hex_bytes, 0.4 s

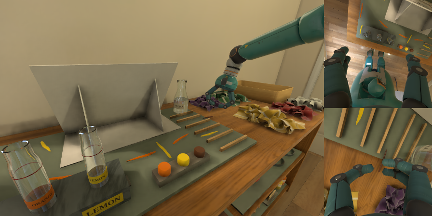R 252 212 570, -28 96 -4, -81 -22 54, 18, tips 0 -18 130, 12 17 131, -12 17 130. L -222 -136 154, -1 100 0, 70 0 72, 126, tips 0 75 145, 12 -74 147, -12 -74 147. Base. Head -46 21. Camera 293, 0 36 93, 100 0 0

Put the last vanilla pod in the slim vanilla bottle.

7AB8DF9007FF7DFB0CDC3800800800800800800800800800800800800800800800000800800800800800800800800800800800800800800
